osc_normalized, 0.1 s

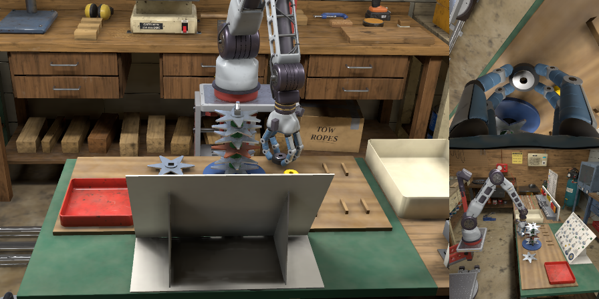R 736 95 40, 0 0 -100, 71 70 0, 34, tips 19 -25 145, 18 25 146, -18 25 146, -18 -25 146. Base. Camera 2215 -193 844, -88 7 -47, 6 100 3

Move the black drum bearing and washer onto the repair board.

[-0.001, -0.003, -0.016, 0.000, 0.000, 0.000, 0.70, 0.000, 0.000, 0.000, 0.000, 0.000, 0.000, 0.000, 0.000, 0.000, 0.000, 0.000, 0.000, 0.000, 0.000, 0.000]
